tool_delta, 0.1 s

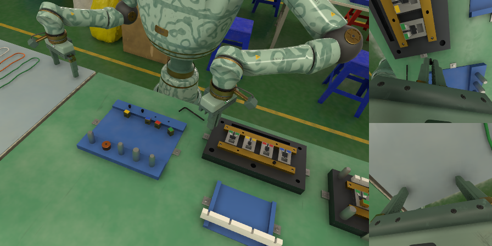R -411 630 851, 0 100 0, -80 0 60, 110. L 143 542 517, 0 100 -1, -71 0 -70, 8. Base. Camera 644, 8 73 68, 99 -11 0

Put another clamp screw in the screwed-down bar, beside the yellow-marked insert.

R500500500 L526492500500500481492 B500500500
